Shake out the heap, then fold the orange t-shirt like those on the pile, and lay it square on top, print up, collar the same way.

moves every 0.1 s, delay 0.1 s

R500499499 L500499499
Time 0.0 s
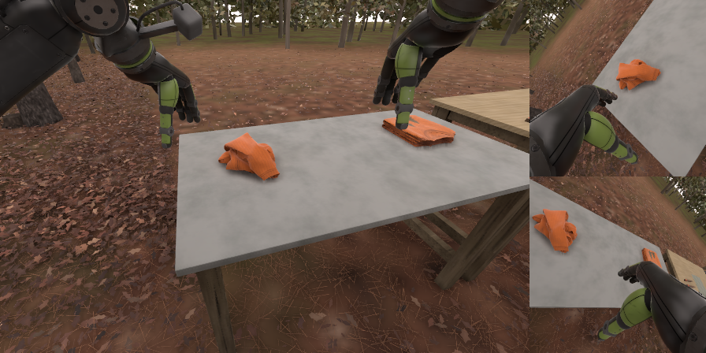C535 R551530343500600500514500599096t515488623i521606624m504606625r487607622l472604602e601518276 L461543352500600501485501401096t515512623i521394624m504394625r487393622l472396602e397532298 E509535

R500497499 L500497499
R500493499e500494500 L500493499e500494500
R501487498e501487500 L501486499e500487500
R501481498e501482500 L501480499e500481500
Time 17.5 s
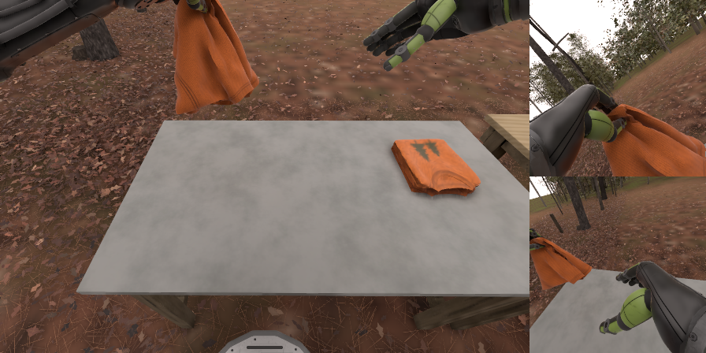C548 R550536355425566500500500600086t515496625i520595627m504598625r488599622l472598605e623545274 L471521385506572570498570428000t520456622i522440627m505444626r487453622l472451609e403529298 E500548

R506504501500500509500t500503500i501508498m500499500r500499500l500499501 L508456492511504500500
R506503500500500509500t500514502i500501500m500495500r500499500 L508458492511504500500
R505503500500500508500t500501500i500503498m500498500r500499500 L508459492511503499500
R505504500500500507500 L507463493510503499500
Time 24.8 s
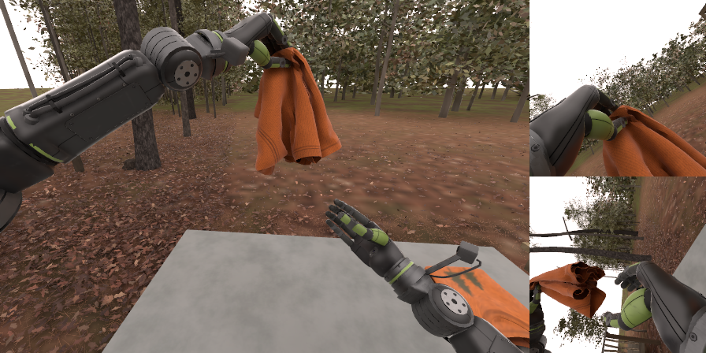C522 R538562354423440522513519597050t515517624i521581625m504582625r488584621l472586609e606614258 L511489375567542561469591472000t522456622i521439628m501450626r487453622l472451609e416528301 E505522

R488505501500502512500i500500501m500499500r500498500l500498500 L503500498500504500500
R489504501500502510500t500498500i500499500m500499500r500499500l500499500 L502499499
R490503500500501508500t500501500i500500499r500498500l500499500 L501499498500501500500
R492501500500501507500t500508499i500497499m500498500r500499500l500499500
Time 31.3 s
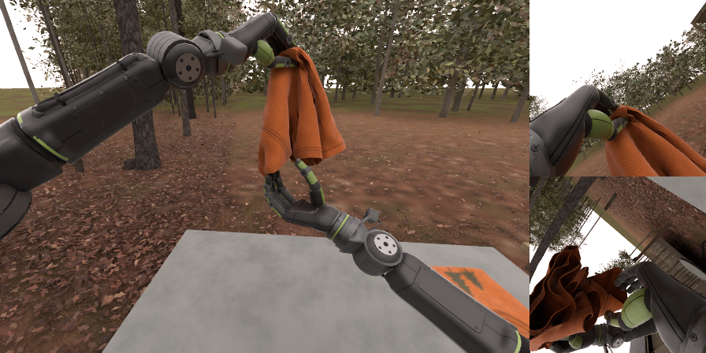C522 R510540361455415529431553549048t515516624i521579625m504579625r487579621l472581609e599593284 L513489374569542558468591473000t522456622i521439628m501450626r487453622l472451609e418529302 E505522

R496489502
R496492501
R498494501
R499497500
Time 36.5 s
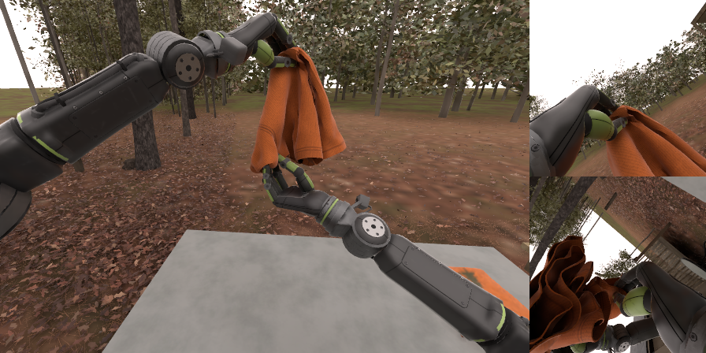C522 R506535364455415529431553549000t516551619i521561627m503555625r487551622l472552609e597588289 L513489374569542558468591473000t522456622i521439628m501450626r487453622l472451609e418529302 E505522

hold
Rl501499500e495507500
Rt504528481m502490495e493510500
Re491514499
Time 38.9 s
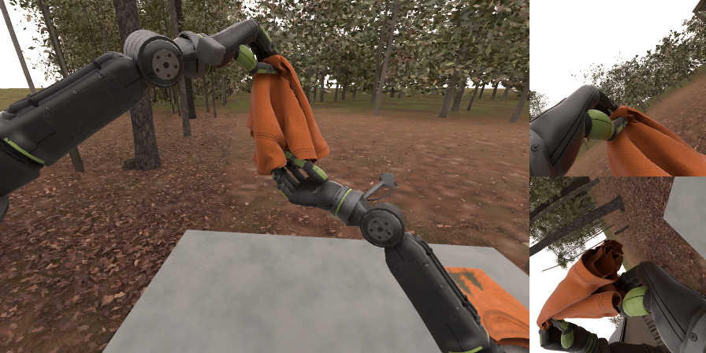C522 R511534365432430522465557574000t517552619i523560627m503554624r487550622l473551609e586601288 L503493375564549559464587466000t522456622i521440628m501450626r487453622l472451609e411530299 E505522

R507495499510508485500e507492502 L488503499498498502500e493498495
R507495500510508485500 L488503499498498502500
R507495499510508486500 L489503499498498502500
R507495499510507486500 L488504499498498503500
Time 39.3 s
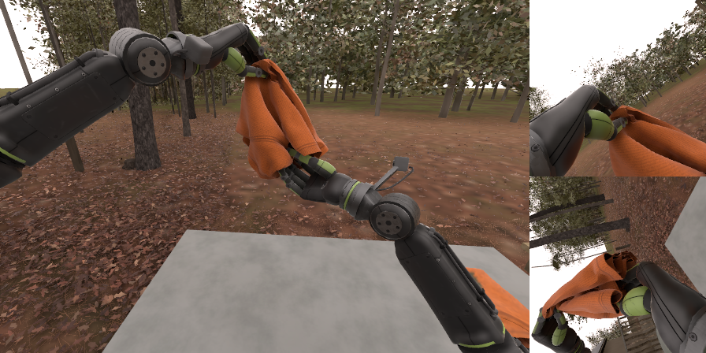C522 R513532365420443521486550585000t517552619i523560627m503553624r487550622l473551609e590597288 L498495376561553559463585463000t522456622i521440628m501450626r487453622l472451609e408529297 E505522

R506495500509507486500 L489504499498498503500
R506494500509507486500 L489503499497498502500
R505494499509507486500 L489504500497497502500
R505494499509507486500 L489504499498498502500
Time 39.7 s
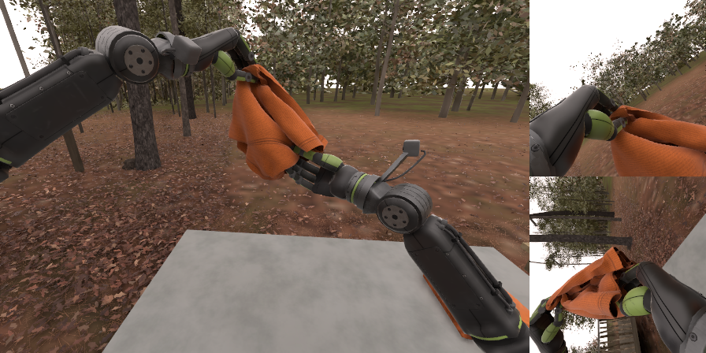C522 R516531366412458523505539592000t517552619i523560627m504553624r487550622l473551609e593593289 L492497376557557559461582458000t522456622i522440628m501450626r487453622l472451609e406530296 E505522

R505495499509506487500 L491504499498498503500
R504495499508505487500 L492504499498498503500
R504495499507505488500 L492504499498498502500
R503494499507504489500 L493504499498498502500
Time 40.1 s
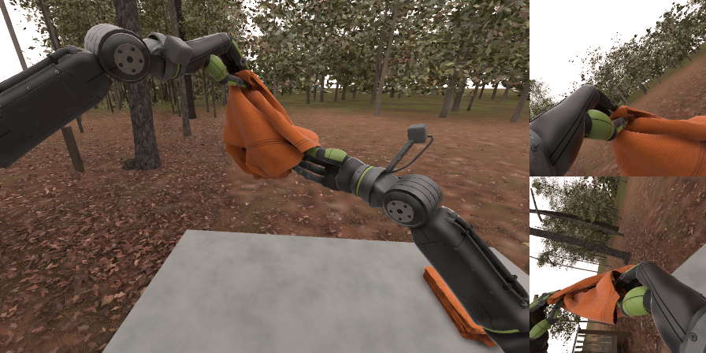C522 R517530366407473526520524595000t517552619i523560627m504553624r487550622l473551609e596588289 L488500376553561559459579455000t522456622i522440628m501450626r487453622l472451609e404530295 E505522

R502495500506503489500 L495504499498498502500
R502495500506503490500 L496503499498498502500
R502495499506503491500 L496504499498499502500
R501494499505502491500e505487501 L497504499498499502500
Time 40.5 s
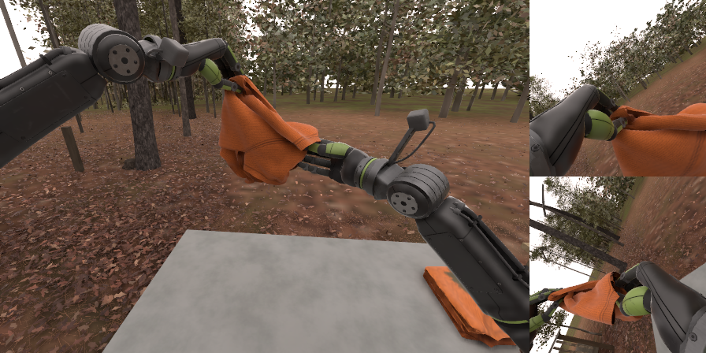C522 R518529367405485529528511595000t517552619i523561627m504553624r487550622l473552609e598584289 L486502377549564559459577451000t522456623i522440628m501450626r487453622l472451609e403530294 E505522

R500494500505502490500 L497504498498498502500
R500494500505503489500 L497505498498498502500
R501494499505503488500 L497505498497498502500
R501493499505502488500 L497506499497499502500
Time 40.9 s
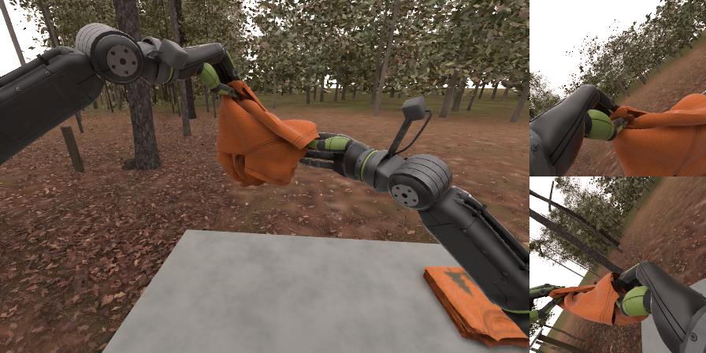C522 R518527367405498532532499595000t517552619i523561627m504553624r487550622l473552609e600578290 L484505377546568558458574447000t522456623i522440628m501450626r487453622l472451609e402529293 E505522

R500492500505502488500 L498506498497499503500
R500492500505503488500 L497507499497498503500
R500492500505503487500 L497506498498498502500
R500492499505503486500 L497507498497498502500
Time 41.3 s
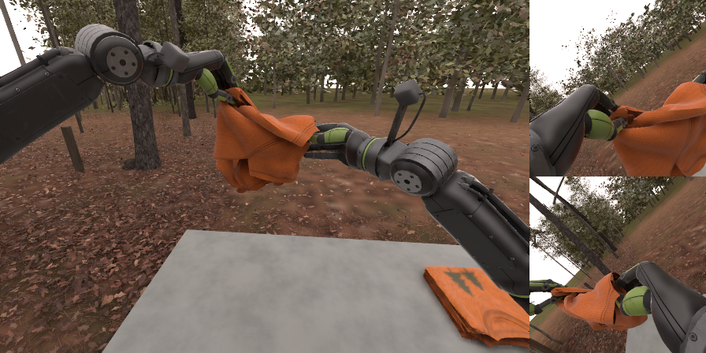C522 R518525368408513536534486593000t517552619i523561627m504553624r487550622l473552609e600571291 L483508377542572556456570443000t522456623i522440628m501450626r487453622l472451609e402529293 E505522

R500491499505502486500 L498508498497499502500e500497499
R500491499505502486500 L499508498497499503500
R500491500505503486500 L498507498497498503500
R500491500505503485500 L498507498496498502500
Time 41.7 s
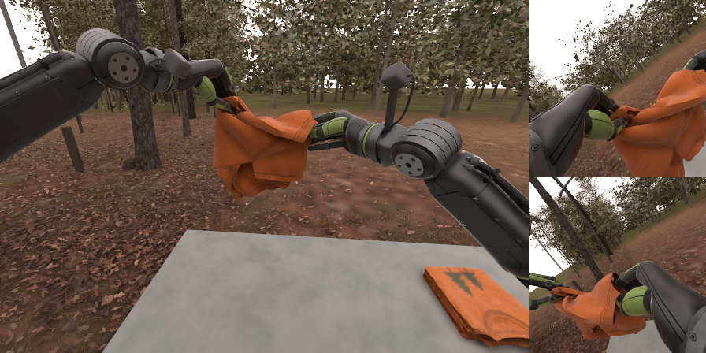C522 R518522368413529541533472590000t517552619i523561627m504553624r487550622l473552609e600564292 L481512377538576553455565439000t522456623i522440628m501450626r487453622l472451609e402528292 E505522

R499491500505503485500e498479501 L498508498496499502500
R499491499505503485500 L498508498497499502500
R500491499505503485500 L498508498497498503500
R499491499505503486500 L498508498497498503500
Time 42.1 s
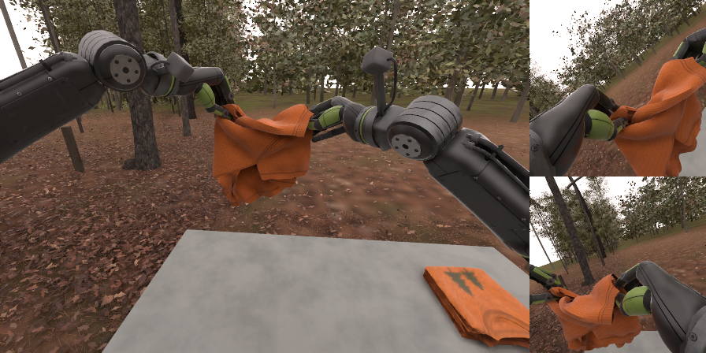C522 R518519369424544547529458586000t517553619i523561627m504553624r487550622l473551609e599555292 L480516376535579550455561435000t522456623i522440628m502450626r487453622l472451609e402528292 E505522

R499491499505503486500 L498508498496499502500
R499492500504503486500 L498508498496499502500
R499492500504503486500 L498508498497498502500
R499492499504503486500 L499507498497498502500
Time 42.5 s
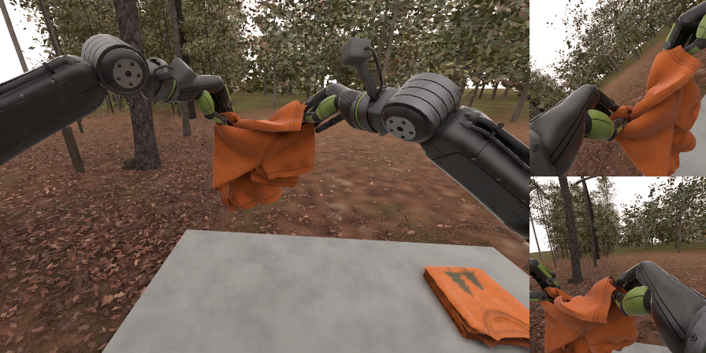C522 R518517370437556554523447582000t518553619i523561627m504553624r487550622l473551609e596548293 L479520376531583546454556430000t522456623i522440628m502450626r487453622l472451609e402528292 E505522

R500491499504503487500 L499507498497499502500
R500492499504502487500 L499507498497499502500
R499493499504502488500 L499507498497499502500
R499493499503502489500 L499507498497499502500
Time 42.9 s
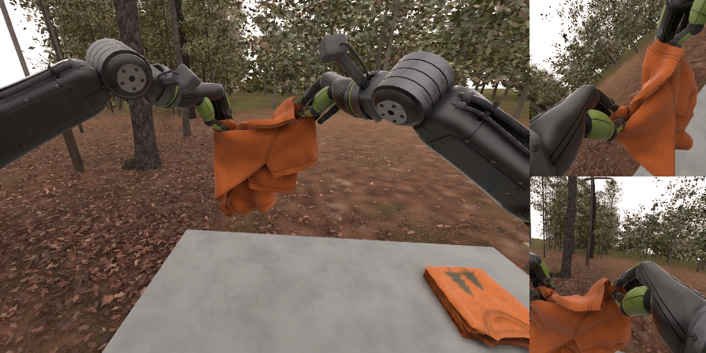C522 R518514370451564559514438578000t518553619i523561627m504553624r487550622l473552609e594543293 L478524376528586543455551427000t522456623i522440628m502450626r487453622l472451609e402529292 E505522

R500493499503502489500e495487499 L499507498497499502500
R500493499503502490500e495487499 L499506498498499502500
R500494499503502491500e496490499 L500505498498499502500
R500495499503502491500 L499504498498499502500
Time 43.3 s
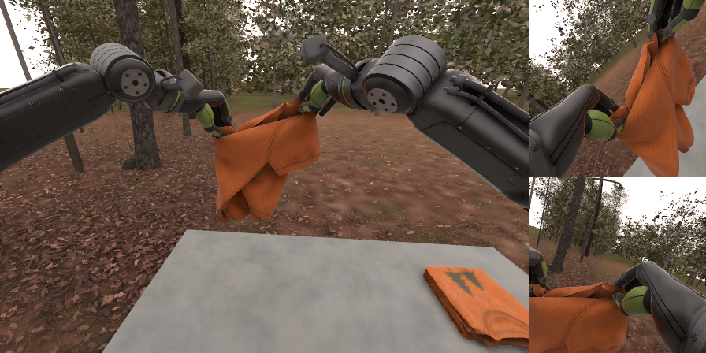C522 R518512371463568564506434574000t518553619i523561627m504552624r487550622l473552609e592538292 L478528375524588540454547425000t522456623i522440628m502450626r487453622l472451609e402529292 E505522

R500494499503502492500 L499504498498499501500
R500495499502502493500 L499504498498499501500
R500496499502501494500 L499504499
R500496499502501495500r500499500 L500502499499500501500
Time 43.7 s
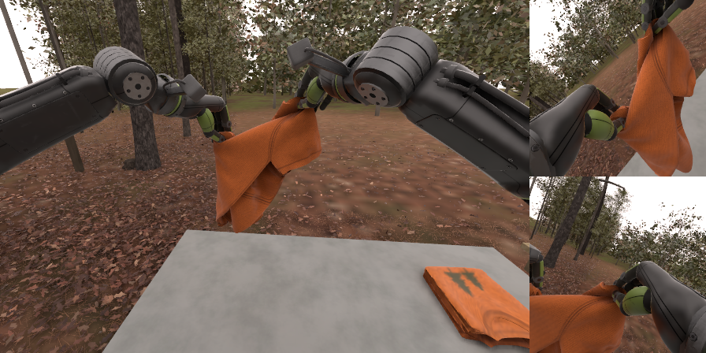C522 R518510371473569567500430572000t518553619i523561627m504552624r487550622l473552609e590535292 L477530375522590538454544423000t522456623i522440628m502450626r487453622l472451609e402529292 E505522

R501496499501501496500 L500502499499500501500
R501497499501501496500 L500501498
L500501498499499500500
R501497498
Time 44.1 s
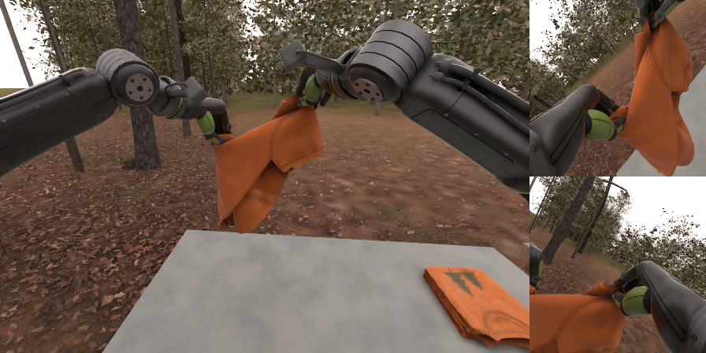C522 R518510371479570568497429571000t518553619i523561627m504552624r487549622l473552609e589534292 L477531375522590537454543422000t522456623i522440628m502450626r487453622l472451609e402529293 E505522

L500499499500500501500
L500499499
R502499499500500499500
hold
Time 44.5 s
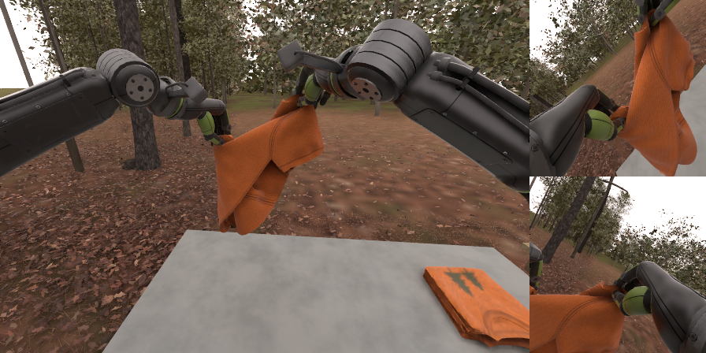C522 R518509371479570569497429571000t518553619i523561627m504552624r487549622l473552609e589533292 L477532375521591537454542422000t522456623i522440628m502450626r487453622l472451609e402529293 E505522

hold
hold
R501498498
hold
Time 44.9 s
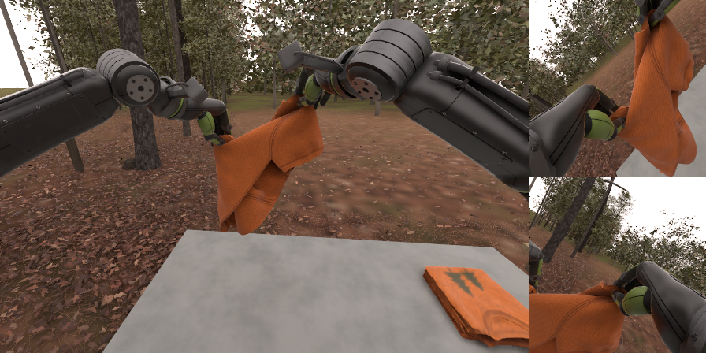C522 R518510372479570568496429571000t518553619i523561627m504552624r487549622l473552609e589533292 L477532375521591537454542422000t522456623i522440628m502450626r487453622l472451609e402529293 E505522

Lt500464478i497533485m503510493r500499500l500498500
Lt497483491i498517493m502499497r500491501l498492501
Lt494511500i499495498m501483500r499480501l498480501
Lt494526502i500484498m501478501r500474500l500474500
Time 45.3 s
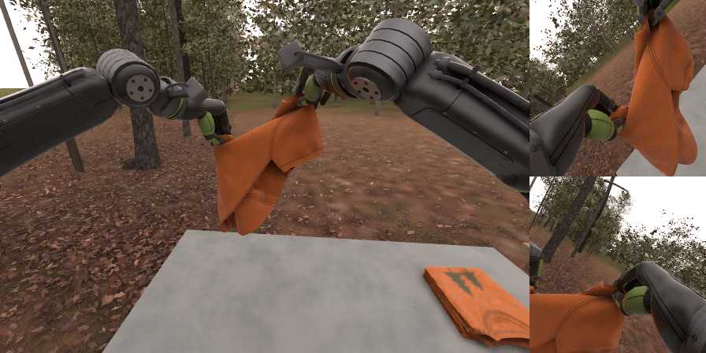C522 R518509371479570568496429571000t518553619i523561627m504552624r487549622l473552609e589533292 L477532375521591537454542422000t521456622i521439628m502447625r487448622l471446610e402529293 E505522

Lt493530502i501481498m501477500r501484499
Lt494527501i500486498m502486500r501490499
L501499498i500496499m502495499r500494499l501495499
Lt500501500i500501500m501500500
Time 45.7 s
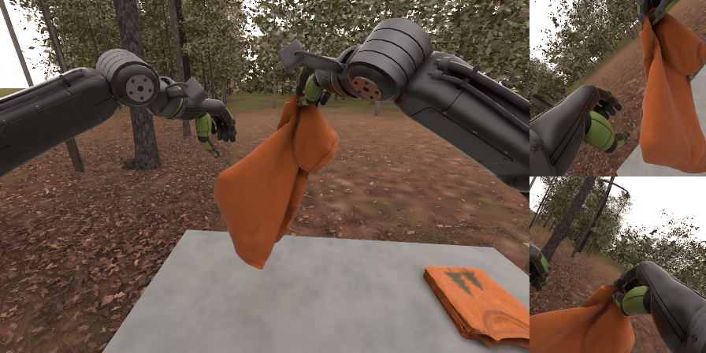C522 R518509372479570569496429571000t518553619i523561627m504552624r487549622l473552609e589533292 L477532375521591537454542422050t514487624i521421625m504422625r487426622l472423610e402529293 E505522

L501498498i500501500m500499500r500496500l501497500
Ri496469486 L498497498499500499500m500499500
R500499498500501500500 L495494497t501499500i500498500m500498500r500497500l500497500
R500498498 L492492496498499498500e498497497
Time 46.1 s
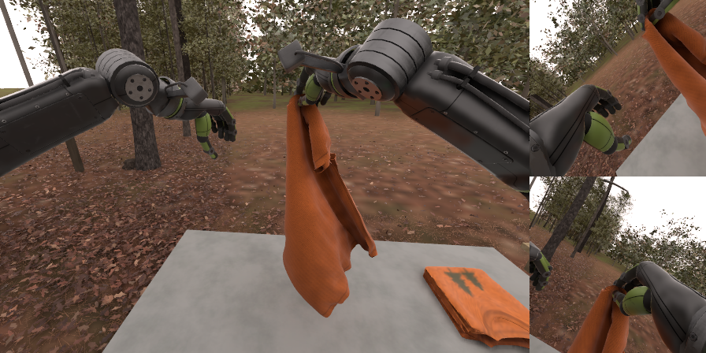C522 R518509372479570569496429571000t518553619i523561627m504552624r487549622l473552609e589533292 L476531375521591536455542421049t515486624i521422625m504422625r487421622l473419609e402529292 E505522

R500498498500501499500m501491495 L489490495496499497500t500502500i500497500m500497500r500498500l500497500e498496496
R501498498500502499500 L487489495496499497500i500498500
R501498498500502498500 L486489495496499497500t500503500i500497500m500497500r500497500l500498500
R501498499501502498500 L486489495495500497500
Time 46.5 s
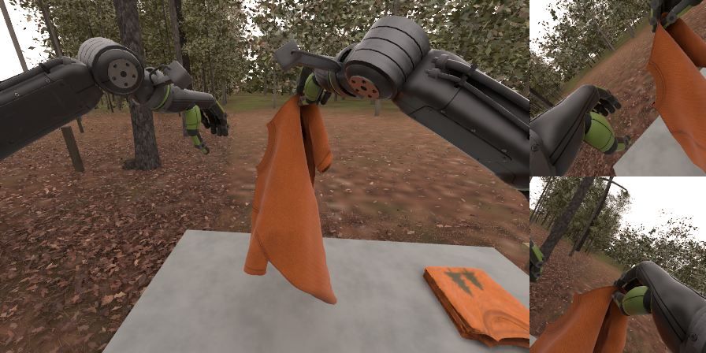C522 R518509371482570569497430571000t517553619i522561627m503552624r487549622l473552609e588532292 L471527373525592532458539418053t515487624i521419625m504419625r487419621l473416609e400528290 E505522

R501498499501502498500 L487491494494500497500t500503500i500497500m500497500r500497500l500497500
R502497498500503499500 L490493494495500496500
R502497498500503498500 L493495494495500496500l500499500
R502497498500503498500 L494499495495500496500
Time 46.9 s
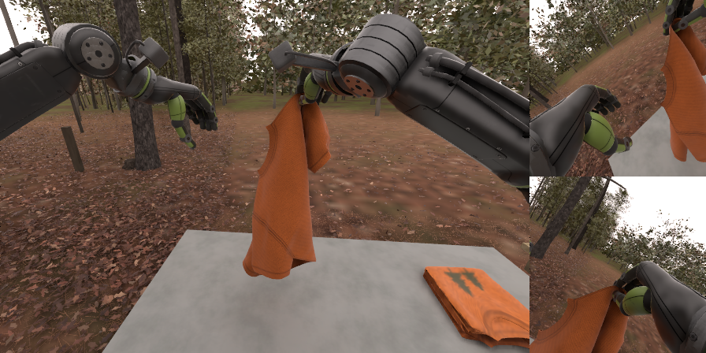C522 R519508371486570570498429571000t517553619i522561627m503552624r487549622l473552609e587531292 L466524371530592524460535415059t515490624i521416625m504416625r487416621l472413609e399528290 E505522

R502497498500503498500 L495503495495501495500
R502497498500503498500 L496506495494501493500
R502498498500503498500 L496508495494501492500
R502498498500503498500 L496510495494501491500
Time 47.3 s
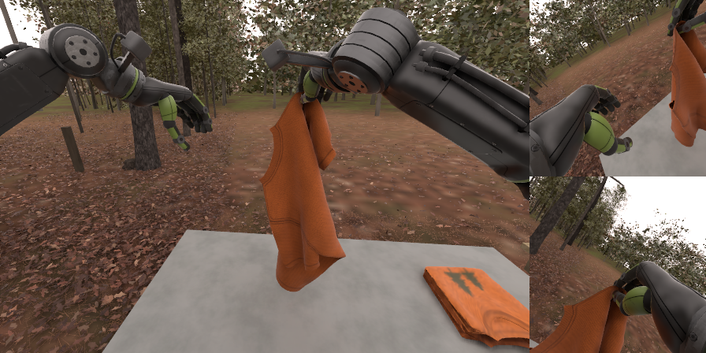C522 R519508371492571570499429571000t517553619i522561627m503552624r487549622l473552609e586529292 L464526369538591516462531413060t515490624i521416625m504416625r487415621l472413609e396531289 E505522

R502497498500502498500 L496512495493501490500
R501497498500502498500 L496515494493501489500
R502497499500503499500 L496516494493500489500
R502498499500502499500 L496517495493500488500e488514494
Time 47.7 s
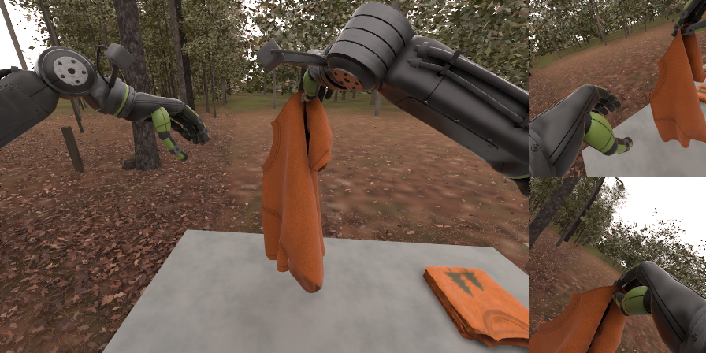C522 R520507371496571570499430571000t517553619i522561627m503552624r487549622l473551609e584528292 L462532367552585506465528410060t515490624i521416625m504416625r487415621l472413609e391538288 E505522

R502498498500502499500 L497518495493501488500e489516495
R502498498500502499500 L497519494493501488500e489519495
R501498498501501499500 L497519494493501488500
L497518495493501488500
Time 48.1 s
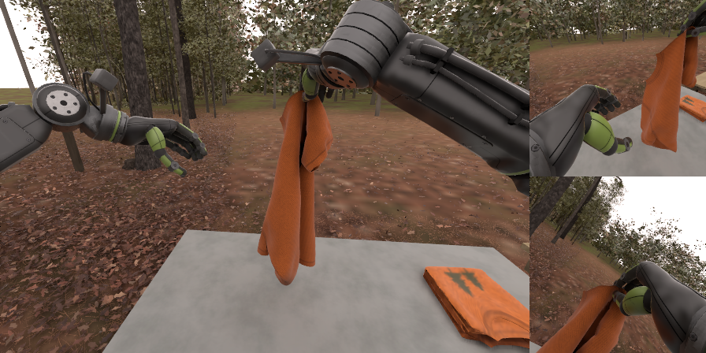C522 R520507371500571570500430571000t517553619i522561627m503552624r487549622l473552609e583527292 L461540365567575497469524408060t515490624i521416625m504416625r487415621l472413609e386546285 E505522

L498518495494501488500
L498517496494500489500
L498516496495500490500
L499514496496501491500
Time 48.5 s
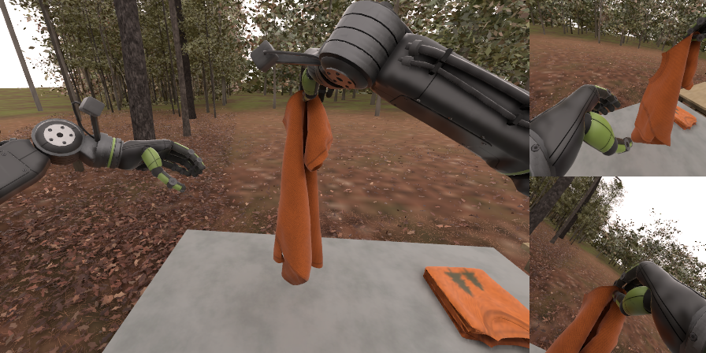C522 R520507371500570571500429570000t517553619i522561627m503552624r487549622l473552609e584527292 L460548363578561490472520406060t515490624i521416625m504416625r487415621l472413609e383553282 E505522

L499513496496501492500
L499511496496500494500
L500508497497500495500
L501505498498500497500
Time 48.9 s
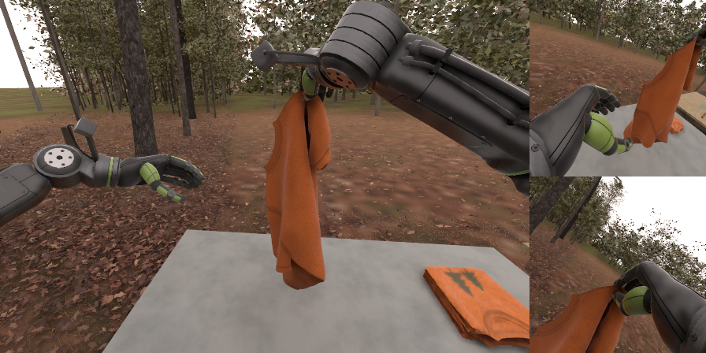C522 R520507371500571571500429571000t517553619i522561627m503552624r487549622l473552609e584527292 L459553362585552486474518405060t515490624i521416625m504416625r487415621l472413609e381558280 E505522

L501502498499500498500
L501500498
hold
hold
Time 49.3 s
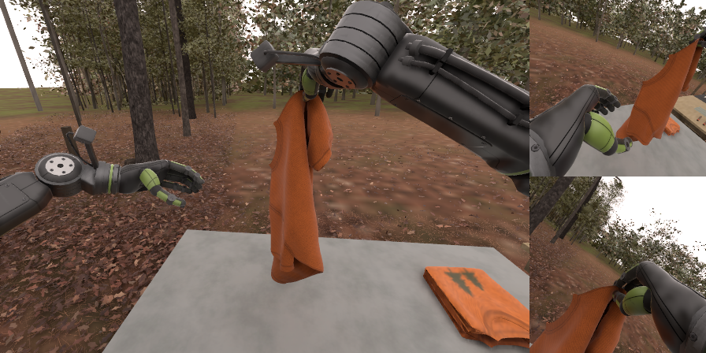C522 R520507371500571571500429571000t517553619i522561627m503552624r487549622l473552609e584527292 L459555362586549486474517405060t515490624i521416625m504416625r487415621l472413609e381559280 E505522

hold
hold
R503499498 L502498499
hold
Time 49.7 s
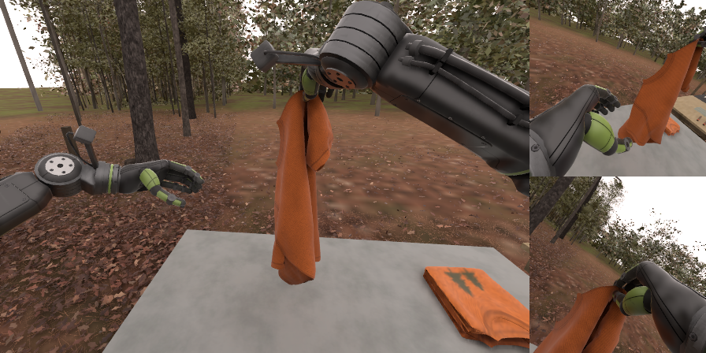C522 R520507371500570571500429570000t517553619i522561627m503552624r487549622l473552609e584527292 L459554362586549486474517405060t515490624i521416625m504416625r487415621l472413609e381559280 E505522

hold
hold
hold
hold
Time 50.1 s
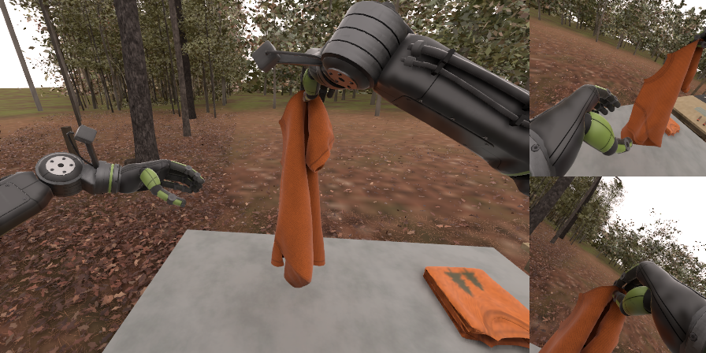C522 R521507371500570571500429570000t517553619i522561627m503552624r487549622l473552609e584527292 L459554362586549486474517405060t515490624i521416625m504416625r487415621l472413609e381559280 E505522

hold
hold
hold
hold
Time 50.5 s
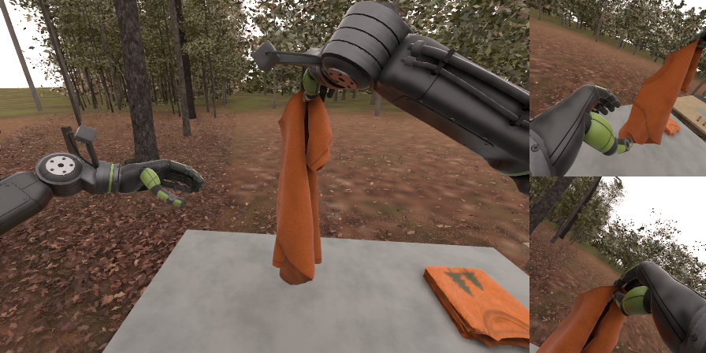C522 R521507371500571571500429571000t517553619i522561627m503552624r487549622l473552609e584527292 L459554362586549486474517405060t515490624i521416625m504416625r487415621l472413609e381559280 E505522

hold
hold
hold
hold
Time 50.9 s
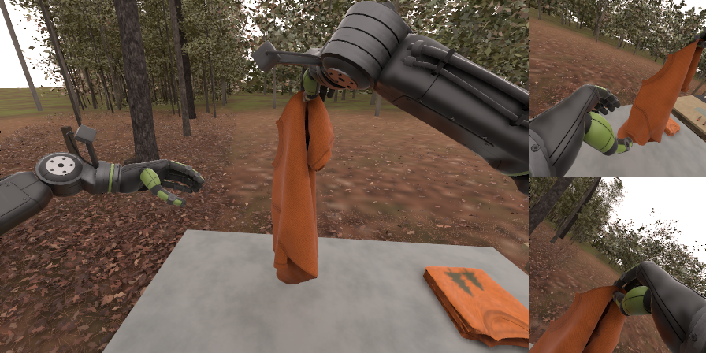C522 R521507371500570571500429570000t517553619i522561627m503552624r487549622l473552609e584527292 L459554362586549486474517405060t515490624i521416625m504416625r487415621l472413609e381559280 E505522

hold
hold
hold
hold
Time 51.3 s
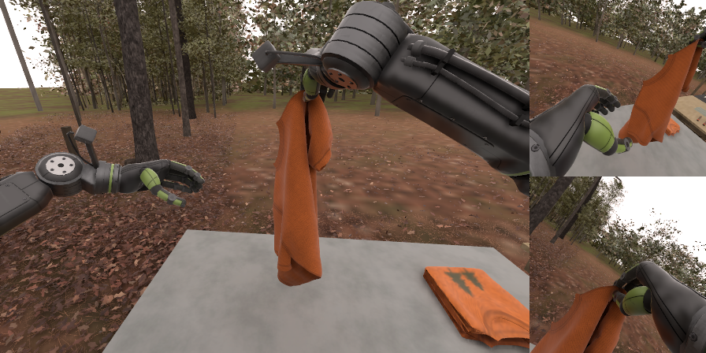C522 R521507371500570571500429570000t517553619i522561627m503552624r487549622l473552609e584527292 L459554362586549486474517405060t515490624i521416625m504416625r487415621l472413609e381559280 E505522

hold
hold
hold
hold
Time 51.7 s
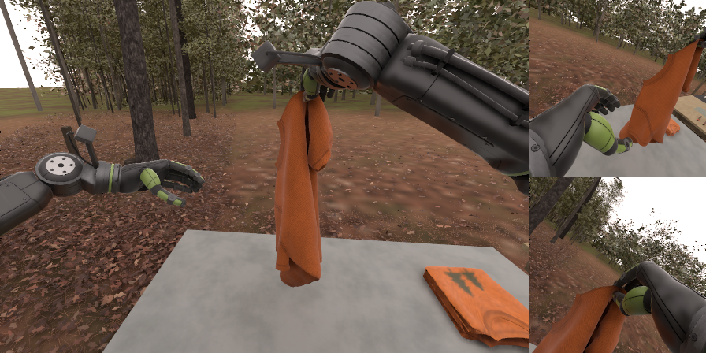C522 R521507371500570571500429570000t517553619i522561627m503552624r487549622l473552609e584527292 L459554362586549486474517405060t515490624i521416625m504416625r487415621l472413609e381559280 E505522

hold
hold
hold
hold
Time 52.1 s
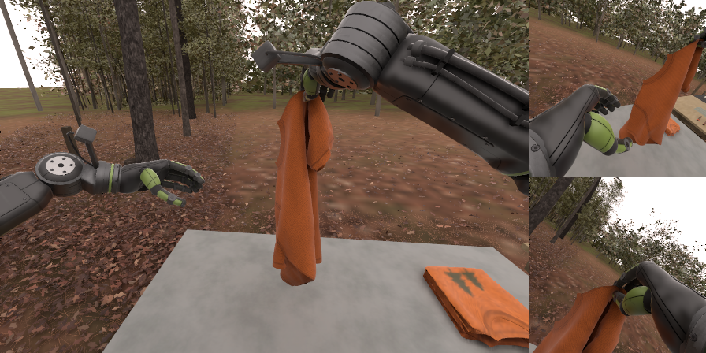C522 R521507371500570571500429570000t517553619i522561627m503552624r487549622l473551609e584527292 L459554362586549486474517405060t515490624i521416625m504416625r487415621l472413609e381559280 E505522

hold
hold
hold
hold
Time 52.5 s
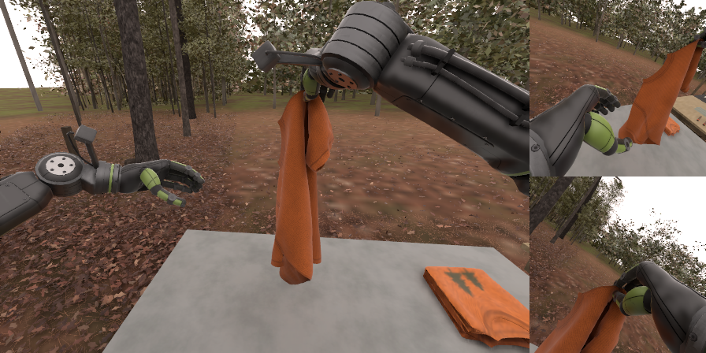C522 R521507371500570571500429570000t517553619i522561627m503552624r487549622l473552609e584527292 L459554362586549486474517405060t515490624i521416625m504416625r487415621l472413609e381559280 E505522

hold
hold
hold
hold
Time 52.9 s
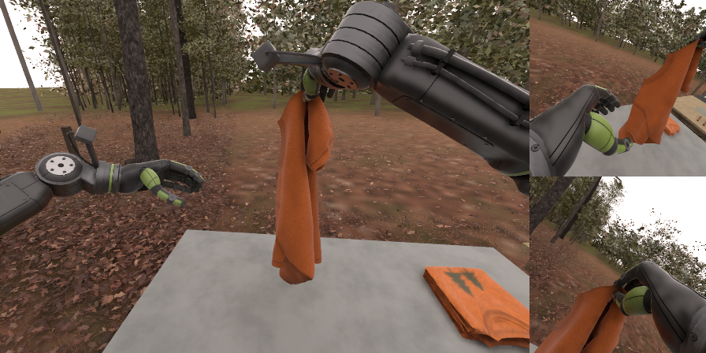C522 R521507371500570571500429570000t517553619i522561627m503552624r487549622l473551609e584527292 L459554362586549486474517405060t515490624i521416625m504416625r487415621l472413609e381559280 E505522

hold
hold
hold
hold
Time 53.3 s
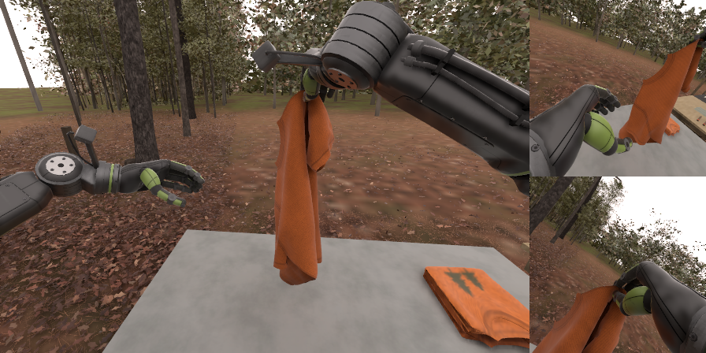C522 R521507371500570571500429570000t517553619i522561627m503552624r487549622l473552609e584527292 L459554362586549486474517405060t515490624i521416625m504416625r487415621l472413609e381559280 E505522

hold
hold
hold
hold
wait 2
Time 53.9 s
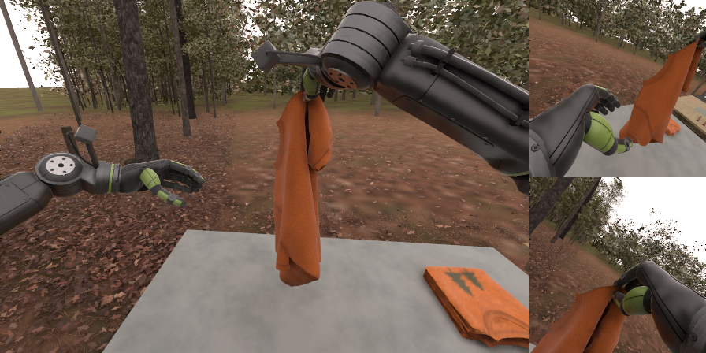C522 R521507371500570571500429570000t517553619i522561627m503552624r487549622l473552609e584527292 L459554362586549486474517405060t515490624i521416625m504416625r487415621l472413609e381559280 E505522

hold
hold
hold
hold
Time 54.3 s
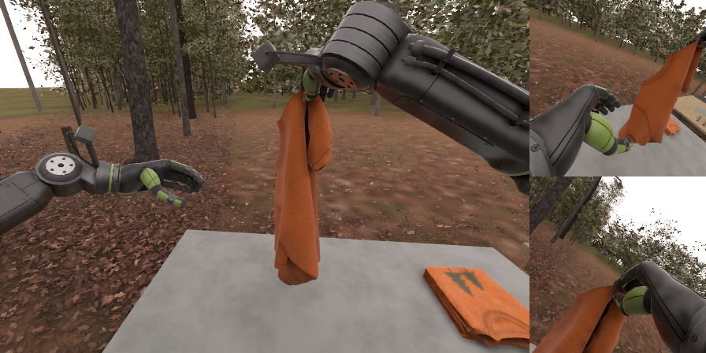C522 R521507371500570571500429570000t517553619i522561627m503552624r487549622l473552609e584527292 L459554362586549486474517405060t515490624i521416625m504416625r487415621l472413609e381559280 E505522

hold
hold
hold
hold
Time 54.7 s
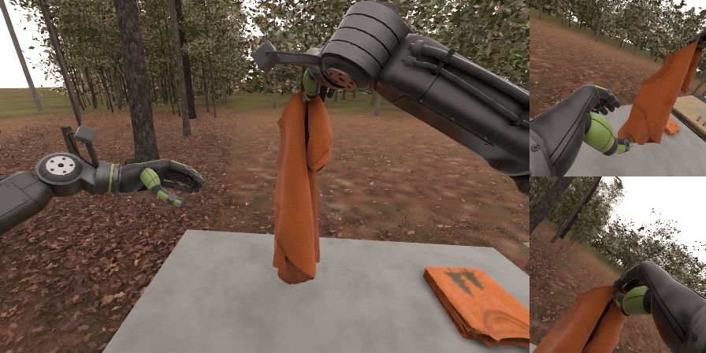C522 R521507371500570571500429570000t517553619i522561627m503552624r487549622l473552609e584527292 L459554362586549486474517405060t515490624i521416625m504416625r487415621l472413609e381559280 E505522

hold
hold
hold
hold
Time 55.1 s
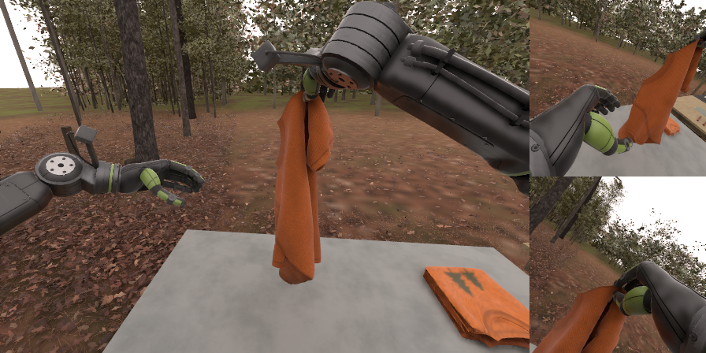C522 R521507371500570571500429570000t517553619i522561627m503552624r487549622l473552609e584527292 L459554362586549486474517405060t515490624i521416625m504416625r487415621l472413609e381559280 E505522

hold
hold
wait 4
L502499499
L503500500
